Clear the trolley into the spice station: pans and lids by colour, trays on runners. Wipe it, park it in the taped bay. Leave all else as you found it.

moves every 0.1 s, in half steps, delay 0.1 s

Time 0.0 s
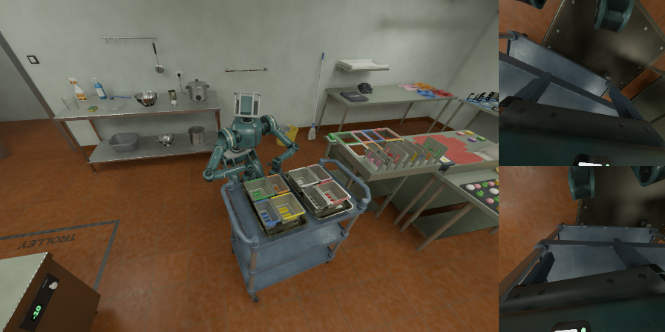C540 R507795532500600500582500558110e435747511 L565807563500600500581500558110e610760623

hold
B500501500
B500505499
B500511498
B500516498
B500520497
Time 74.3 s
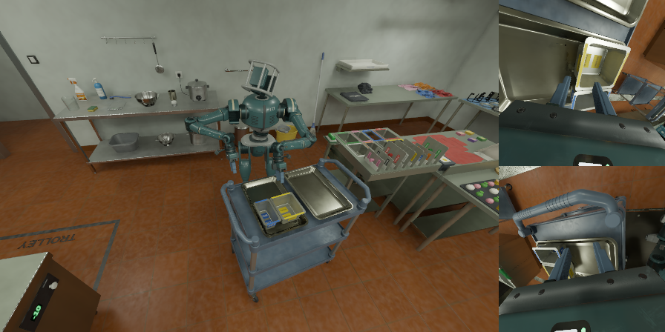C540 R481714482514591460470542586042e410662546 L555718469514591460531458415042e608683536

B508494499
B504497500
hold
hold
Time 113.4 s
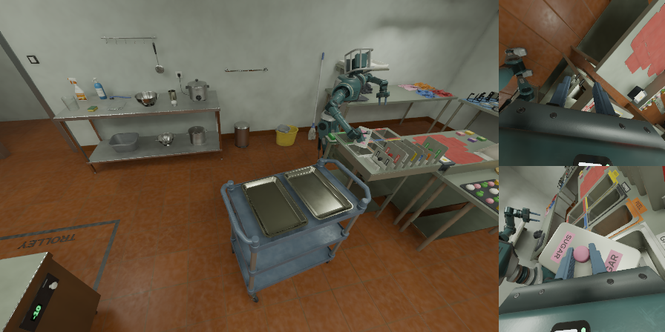C540 R745711600578537551528552419027e675664636 L863706753524593471560463429042e846664843

R543530567456454490500
R553534568454454492500
R561536568456456490500
R568536568456456490500
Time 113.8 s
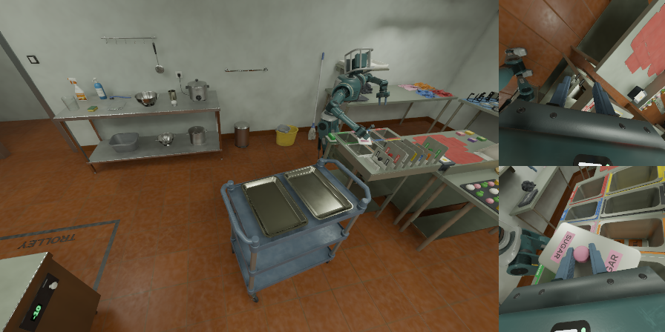C540 R756719615560552560560520423027e676665636 L863706753524593471560463429042e846664843

R564534559461460492500
R543522537475476495500e522506486
R517508515492492498500
R502500503497498499500
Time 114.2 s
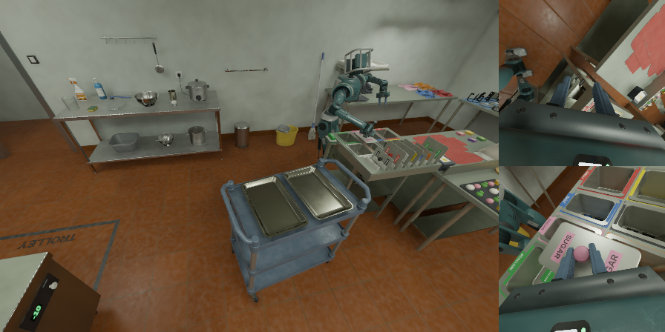C540 R768725626548564559578500437027e682668633 L863706753524593471560463429042e846665843

hold
hold
hold
hold
R513508549499502503500
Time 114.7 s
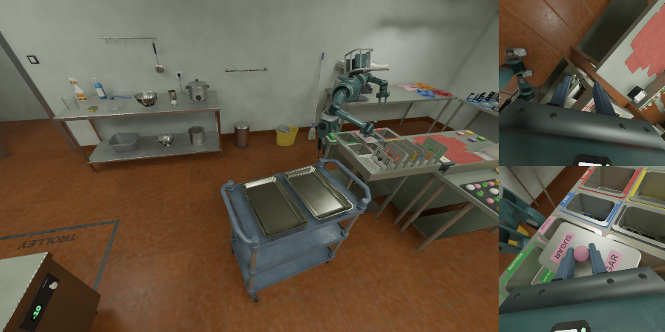C540 R768725626548565559578500438027e682668633 L863706753524593471560462429042e846665843

R528518599499504506500
R530524614500504507500
R525528598500504507500
R516538561
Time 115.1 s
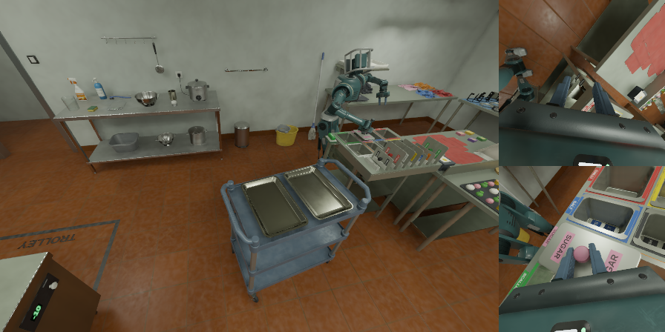C540 R773729645546567558577502436027e680667633 L863706754524593471560462429042e846665843

R505546523
R501536502500502500500
R499522498500502500520
hold
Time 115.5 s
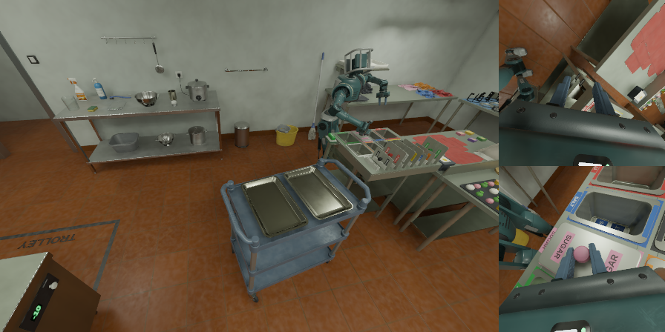C540 R775738650547568557576503435031e682670633 L863706753524593471560463429042e846665843

R500502500
hold
hold
hold
R489474486
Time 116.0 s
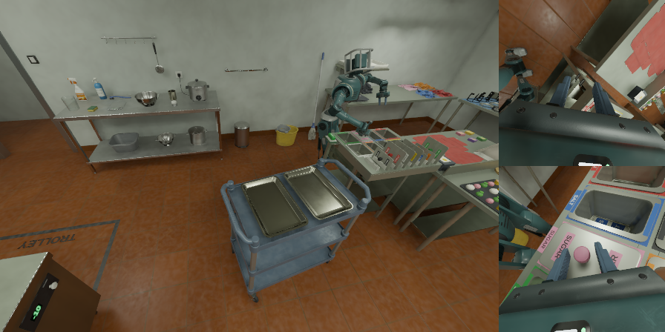C540 R775738650547568557576503435047e682670633 L863706753524593471560462429042e846665843

R479448471501502502500
R477444457512514504500
R480454446527528504500
R483464440537538505500
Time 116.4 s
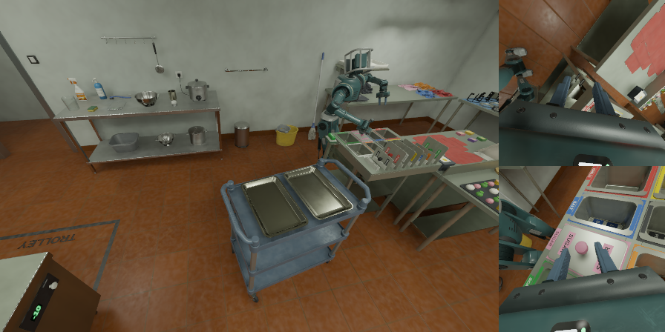C540 R771728643550565558570509429047e678666634 L863706753524593471560462429042e846665843

R486472438540542507500
R488478437543544508500
R488480434544546510500
R487482435544546510500
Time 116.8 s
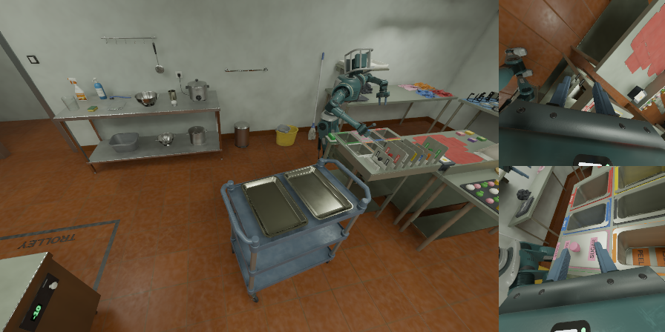C540 R767722627568548555539540417047e674664637 L863706753524593471560462429042e846665844

R487482435543546508500
R487484432543546508500
R487486432541546509500
R487488432541546509500
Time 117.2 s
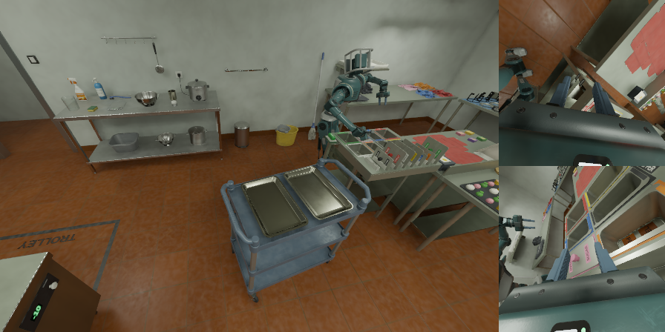C540 R764718614582537544511565425047e673663637 L863706753524593471560462429042e846664844

R484490432543546508500
R483492430543546508500
R483494430541546509500
R483496430541546509500
